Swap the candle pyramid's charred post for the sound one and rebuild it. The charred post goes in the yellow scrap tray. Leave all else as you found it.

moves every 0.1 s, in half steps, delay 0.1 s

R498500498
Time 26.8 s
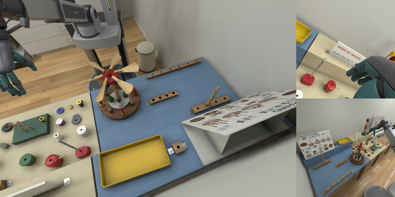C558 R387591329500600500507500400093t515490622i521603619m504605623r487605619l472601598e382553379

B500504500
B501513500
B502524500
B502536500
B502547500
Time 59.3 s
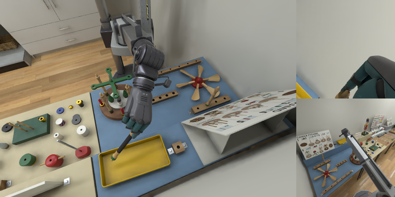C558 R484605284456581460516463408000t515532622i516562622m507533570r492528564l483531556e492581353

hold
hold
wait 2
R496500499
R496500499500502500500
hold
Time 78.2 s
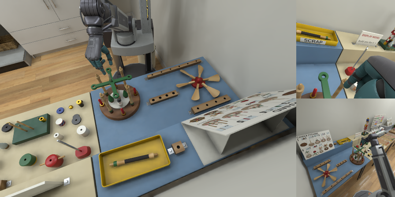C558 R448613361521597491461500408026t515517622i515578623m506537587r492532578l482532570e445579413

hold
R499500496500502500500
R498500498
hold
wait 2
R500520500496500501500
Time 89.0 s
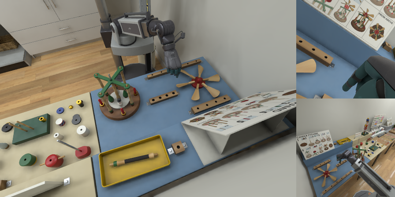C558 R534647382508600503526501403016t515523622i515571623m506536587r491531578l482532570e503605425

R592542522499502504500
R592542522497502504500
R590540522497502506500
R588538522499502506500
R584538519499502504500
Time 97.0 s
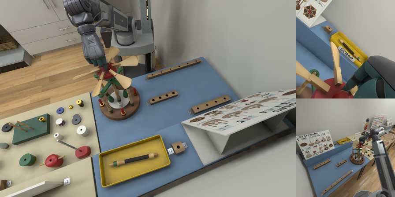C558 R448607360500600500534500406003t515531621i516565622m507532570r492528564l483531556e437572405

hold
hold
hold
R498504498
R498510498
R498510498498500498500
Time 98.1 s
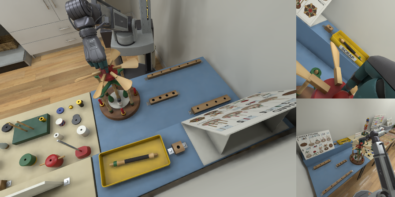C558 R448611360501600499534499406003t515531621i516565622m507532570r492528564l483531556e437576406

R498512498
R498512498
R500510500
R500510500
R498512498
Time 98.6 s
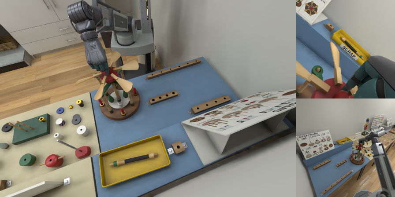C558 R448614360501600499534499406003t515531621i516565622m507532570r492528564l483531556e437578406

R498510498
R498510498
R500510498
R500510498
R498510500
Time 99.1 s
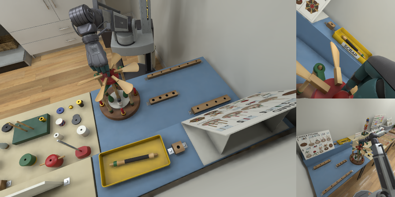C558 R448618360501600499534499406003t515531621i516565622m507532570r492528564l483531556e437581406

R498506500
R500498498
hold
hold
R498500498
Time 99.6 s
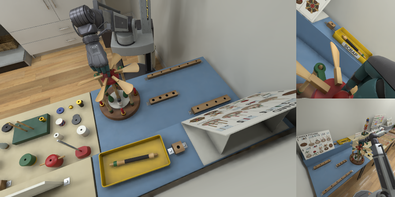C558 R448618360501600499534499406003t515531621i516565622m507532570r492528564l483531556e437581406

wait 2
Rt501509498i501490498
Rt500502499i500497499r500500499
R498502500t500499500i500501500r500500501l499500500
Rr499500500l500500499
Rt500499500i500501500r500500499l501500500
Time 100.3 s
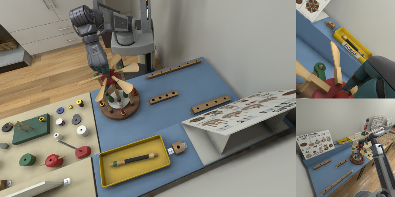C558 R448618360501600499534499406005t515529622i515566622m507532570r492528565l483531556e437581406

Ri500501500r500500499l501500500
Rt500497500i500503500
Ri500503500
Rm500500501r500500501l500500501
Rt500497500i500502500m500502505r500501505l500499505
R500494498m500502507l499500508
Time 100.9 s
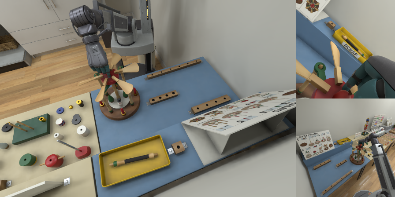C558 R448618360501600499534499406010t515526622i515569623m507532571r492528565l483531556e437581406

R500476498m499502512r500501504l500500509
R498456498t500496500i499504500m499502509r499502508l499502509
R498430502t500493500i499507500m500502505
R499414508t500490500i499510500m500501503r499502506l500502505
R500408516t500488500i500511500m500501503
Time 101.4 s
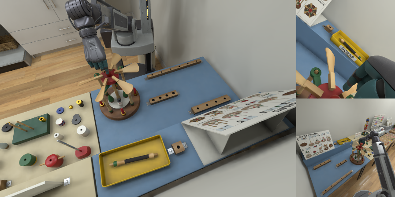C558 R448606361501600499534499406020t515520622i515575623m506536583r491531576l482531568e437569406

R499416520l500501502
R498436516m500501502l500500502
R499458510m500500502
R499480504
Rm500500501
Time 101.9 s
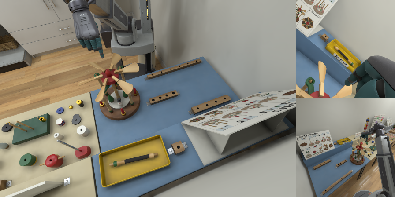C558 R448589365501600499534499406035t515510622i515584623m506536586r491532578l482532570e437556409

hold
hold
hold
hold
hold
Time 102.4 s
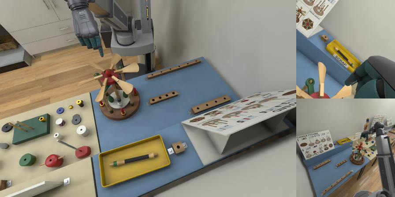C558 R448588365501600499534499406035t515510622i515584623m506536587r491532578l482532570e437555409

hold
hold
hold
hold
hold
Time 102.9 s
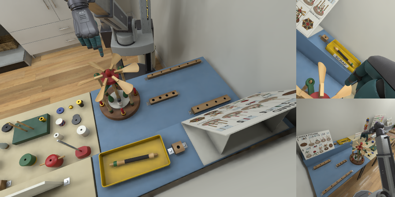C558 R448588365501600499534499406035t515510622i515584623m506536587r491532578l482532570e437555409

done
